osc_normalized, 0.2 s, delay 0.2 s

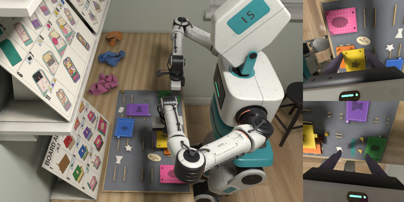R 315 -144 883, 0 0 -100, -4 -100 0, 96. L 360 117 872, 0 1 -100, 100 4 0, 87. Base. Camera 417 828 1863, 1 -70 -71, -100 -2 1

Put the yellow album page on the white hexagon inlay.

[-0.003, 0.000, 0.002, -0.004, -0.009, 0.008, -0.51, 0.000, -0.005, 0.002, 0.000, 0.000, 0.000, -0.19, 0.000, 0.000, 0.000]
